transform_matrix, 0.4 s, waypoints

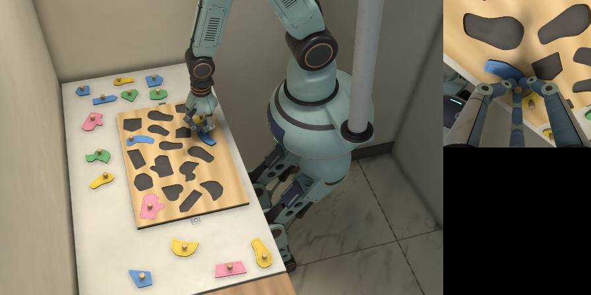R 289 -8 34, -1 0 -100, 35 -94 0, 8, tips 0 -10 146, 11 6 146, -12 7 146. Base. Camera 516 1021 1103, -18 -65 -74, -96 27 0
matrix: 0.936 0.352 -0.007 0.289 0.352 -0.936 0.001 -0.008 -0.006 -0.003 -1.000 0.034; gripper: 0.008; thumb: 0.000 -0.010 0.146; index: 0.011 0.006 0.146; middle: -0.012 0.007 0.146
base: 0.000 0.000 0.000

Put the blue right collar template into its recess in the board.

matrix: 0.936 0.353 -0.006 0.289 0.353 -0.936 0.001 -0.008 -0.006 -0.003 -1.000 0.029; gripper: 0.000; thumb: 0.000 -0.001 0.141; index: -0.003 0.000 0.138; middle: 0.001 0.001 0.138
